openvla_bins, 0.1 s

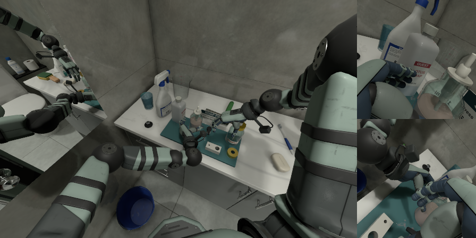R 184 52 544, -6 74 67, -92 -30 25, 60, tips 13 3 104, 20 75 105, 6 76 105, -8 34 55. L 72 19 670, 54 -43 72, 83 42 -37, 81, tips 13 11 103, 17 -89 104, 3 -89 105, -11 -90 102. Base. Head -12 48. Camera 607, 0 -67 -75

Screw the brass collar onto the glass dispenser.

138 140 133 138 135 126 190 128 128 128 128 128 128 128 128 128 128 128 128 131 126 132 129 128 128 255 128 128 128 128 128 128 128 128 128 128 128 128 128 128 128 128 128
